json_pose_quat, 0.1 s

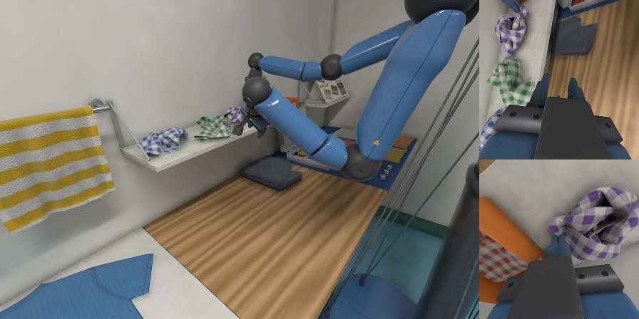R 738 -17 1172, 15 2 -99, 30 95 7, 3. L 513 230 1178, 48 -57 -67, -81 1 -59, 40. Base. Camera 26 834 1408, 63 -66 -41, -74 -67 -6
{"right": {"position": [0.738, -0.017, 1.172], "rotation": [0.074, 0.155, 0.985, 0.023], "gripper": 0.003}, "left": {"position": [0.513, 0.230, 1.178], "rotation": [0.007, -0.575, 0.709, -0.407], "gripper": 0.040}, "base": [0.000, 0.000, 0.000]}

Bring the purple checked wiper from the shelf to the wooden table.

{"right": {"position": [0.734, -0.017, 1.202], "rotation": [0.086, 0.168, 0.981, 0.036], "gripper": 0.006}, "left": {"position": [0.512, 0.230, 1.178]}}
